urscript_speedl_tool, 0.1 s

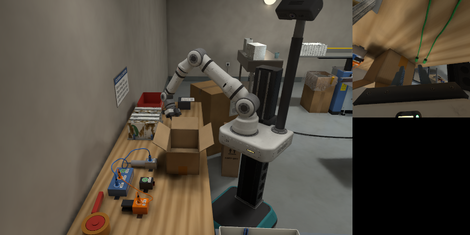R 4 742 1420, 33 72 -61, 67 28 69, 35. Base. Camera 841, 0 43 90, 100 1 0

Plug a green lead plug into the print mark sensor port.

speedl(in_tool([0.010, 0.057, 0.119, -0.04, -0.47, 0.85]), a=5)
rq_move(173)
set_base([0.000, 0.000, 0.00])
